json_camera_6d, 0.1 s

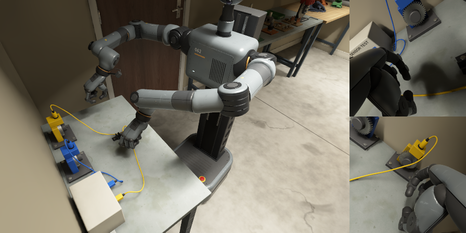R -378 -79 1007, -5 72 69, -81 38 -45, 9, tips 17 29 108, 26 64 109, 6 44 75, -13 41 67. L -187 122 908, -5 73 68, 63 -50 59, 9, tips 17 -29 107, 26 -64 109, 6 -44 75, -13 -40 67. Base. Camera 769, 5 -72 -69
{"right": {"position": [-0.378, -0.079, 1.007], "rotation": [0.587, 0.582, -0.562, -0.808, 0.380, -0.450], "gripper": 0.009, "thumb": [0.017, 0.029, 0.108], "index": [0.026, 0.064, 0.109], "middle": [0.006, 0.044, 0.075], "ring": [-0.013, 0.041, 0.067]}, "left": {"position": [-0.187, 0.122, 0.908], "rotation": [-0.772, -0.458, 0.440, 0.633, -0.502, 0.589], "gripper": 0.009, "thumb": [0.017, -0.029, 0.107], "index": [0.026, -0.064, 0.109], "middle": [0.006, -0.044, 0.075], "ring": [-0.013, -0.040, 0.067]}, "base": [0.000, 0.000, 0.000]}

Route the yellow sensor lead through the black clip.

{"right": {"position": [-0.377, -0.079, 1.007], "rotation": [0.587, 0.582, -0.562, -0.808, 0.380, -0.451], "gripper": 0.009, "thumb": [0.017, 0.028, 0.108], "index": [0.025, 0.065, 0.109], "middle": [0.006, 0.044, 0.075], "ring": [-0.013, 0.040, 0.067]}, "left": {"position": [-0.189, 0.129, 0.922], "rotation": [-0.773, -0.458, 0.440, 0.633, -0.502, 0.589], "gripper": 0.009, "thumb": [0.017, -0.028, 0.108], "index": [0.025, -0.064, 0.109], "middle": [0.006, -0.044, 0.075], "ring": [-0.013, -0.040, 0.066]}, "base": [0.000, 0.000, 0.000]}
